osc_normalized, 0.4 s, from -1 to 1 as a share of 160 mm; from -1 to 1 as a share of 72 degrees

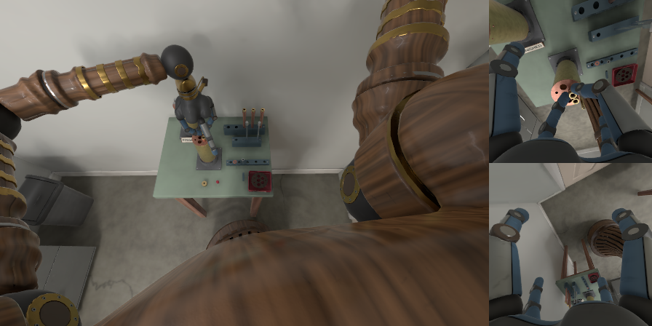R 108 -751 427, 0 0 -100, 0 100 0, 195, tips 0 -110 179, 109 0 179, 0 109 179, -109 0 179. L 554 -31 221, -7 -1 -100, 13 -99 0, 8, tips 0 14 177, 116 0 177, 0 -13 177, -115 0 177. Base. Camera 94 -26 831, 39 -16 -91, -37 -93 0

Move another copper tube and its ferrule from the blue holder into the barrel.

[0.000, 0.000, 0.000, 0.000, 0.000, 0.000, -1.00, 0.000, 0.000, 0.000, 0.000, 0.000, 0.000, 0.000, 0.000, 0.000, 0.000, 0.000, 0.000, -0.003, 0.003, -0.027, -0.001, -0.006, 0.000, 1.00, 0.000, 0.000, 0.000, 0.000, 0.000, 0.000, 0.000, 0.000, 0.000, 0.000, 0.000, 0.000, 0.000, 0.000, 0.000]
